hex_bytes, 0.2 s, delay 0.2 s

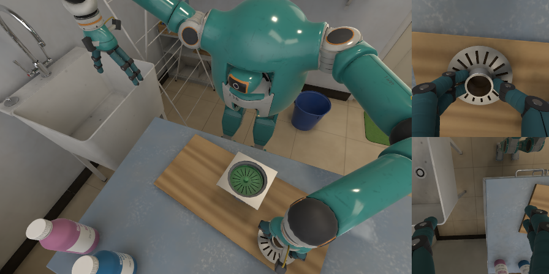R -300 379 514, 0 100 0, 92 0 -40, 126, tips 0 -75 146, 12 74 147, -12 74 147. L 152 591 71, 1 100 0, -84 1 55, 33, tips 0 25 145, 12 -25 147, -12 -26 146. Base. Camera 630, -5 82 57, 100 7 0

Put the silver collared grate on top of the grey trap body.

8008008008008008000008008008008008008008008008007D083F61E800800800DA9800800800800800800800800800800800800
